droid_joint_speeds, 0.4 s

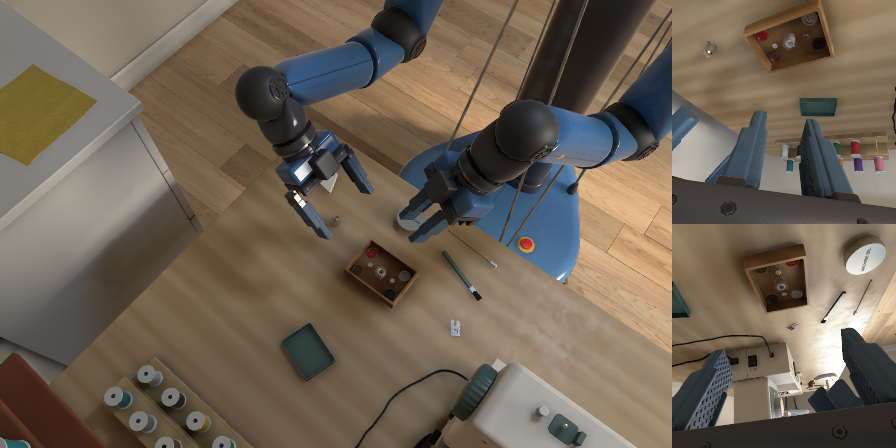R joints 5 25 91 44 -112 -75, 570 -114 159, 1 64 -77, -100 2 0, 94. L joints -23 12 118 6 -96 -8, 533 -4 180, 48 -31 -82, 55 83 0, 30. Torso joints 620. Camera 878 144 916, -33 -30 -90, -63 78 -3

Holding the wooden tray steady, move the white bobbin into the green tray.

[0.00, 0.00, 0.00, 0.00, 0.00, 0.00, 0.00, 0.00, 0.00, 0.01, 0.00, -0.01, 0.00, 0.68, -0.089]
